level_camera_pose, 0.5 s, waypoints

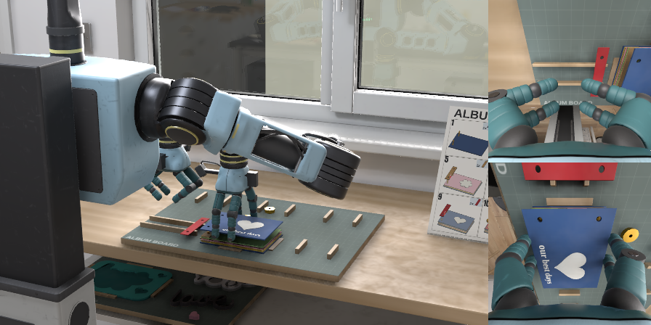R -26 661 1650, 1 100 0, 40 -1 92, 107, tips 19 -62 131, 19 62 132, -19 62 132, -19 -62 132. L -168 635 1713, 0 100 0, 91 0 -41, 27, tips 19 21 109, 19 -22 109, -19 -22 109, -19 22 109. Base. Camera 1513, 0 30 95, 100 1 0
R494665662501600500540499592107t500500500i500500500m500500500r500500500 L458659678500600500591500459027t500500500i500500500m500500500r500500500 B500500500

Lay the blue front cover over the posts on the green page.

R494667662501600501540499592093t500505501i500492502m500491503r500507502
